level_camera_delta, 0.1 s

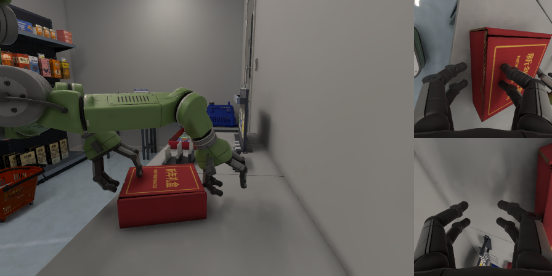R 67 263 578, 45 85 27, -89 42 16, 52, tips 18 -34 147, 18 35 147, -18 34 147, -18 -34 147. L -228 255 593, 46 88 10, 86 -47 18, 60, tips 19 39 147, 18 -37 147, -18 -38 147, -18 40 147. Base. Camera 1083, 0 23 97, 100 -1 0

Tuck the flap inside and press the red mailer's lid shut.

R500500500500500500501t500500500i500500500m500500499r500500500 L500507500500500500499t500500500i500499500r500499500 B500500500
